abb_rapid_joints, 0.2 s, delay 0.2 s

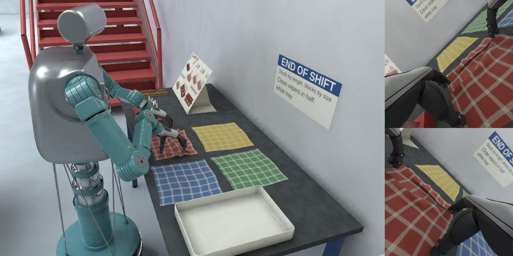R joints 32 29 -65 123 -5 -91 70, 409 -91 38, 11 0 -99, 99 -3 11, 95, tips 15 -8 124, 21 102 126, 4 101 126. L joints 30 35 -63 126 -1 -86 67, 405 117 35, 10 0 -100, -99 3 -10, 80, tips 15 1 124, 22 -94 126, 4 -94 125. Torso joints 337. Base. Camera 105 -1269 834, 28 83 -49, 95 -31 2
T_ROB_R: MoveAbsJ [31.9,28.5,-65.0,122.6,-4.7,-91.0,69.5], vmax, fine, tool0;
T_ROB_R: g_MoveTo 94.8;
T_ROB_R: Set_thumb [14.8,-8.3,124.2];
T_ROB_R: Set_index [21.3,101.6,125.5];
T_ROB_R: Set_middle [3.7,101.4,125.8];
T_ROB_L: MoveAbsJ [30.1,35.0,-62.8,125.5,-1.3,-85.6,66.9], vmax, fine, tool0;
T_ROB_L: g_MoveTo 79.8;
T_ROB_L: Set_thumb [14.7,0.8,124.5];
T_ROB_L: Set_index [21.6,-94.1,125.8];
T_ROB_L: Set_middle [4.1,-93.9,125.4];
Set_torso [337.0];
Set_base [0.0,0.0,0.0];

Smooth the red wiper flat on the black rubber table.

T_ROB_R: MoveAbsJ [30.8,28.8,-66.2,122.8,-7.1,-90.2,70.2], vmax, fine, tool0;
T_ROB_R: g_MoveTo 95.4;
T_ROB_R: Set_thumb [14.8,-10.8,123.7];
T_ROB_R: Set_index [21.3,104.3,124.6];
T_ROB_R: Set_middle [3.7,105.2,125.6];
T_ROB_L: MoveAbsJ [29.0,35.2,-63.7,125.9,-4.2,-85.2,67.7], vmax, fine, tool0;
T_ROB_L: g_MoveTo 93.4;
T_ROB_L: Set_thumb [14.6,6.8,124.5];
T_ROB_L: Set_index [20.6,-100.0,125.8];
T_ROB_L: Set_middle [4.1,-100.4,125.5];
Set_base [0.0,0.1,0.0];
